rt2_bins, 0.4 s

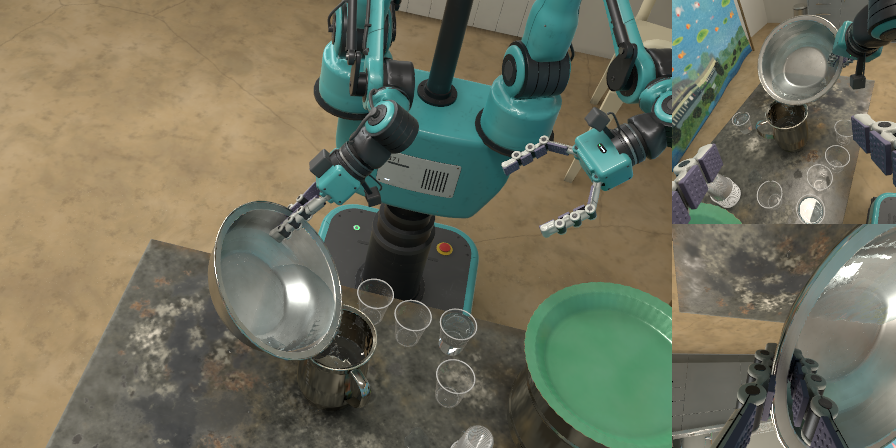R 548 -204 265, 40 -56 -73, 92 24 32, 11. L 510 159 421, 45 -75 -49, -85 -53 3, 116. Camera 1423 -15 1312, -66 -7 -75, -22 97 10

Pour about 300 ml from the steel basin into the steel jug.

0 128 130 128 125 128 128 255 128 128 128 128 128 128 0
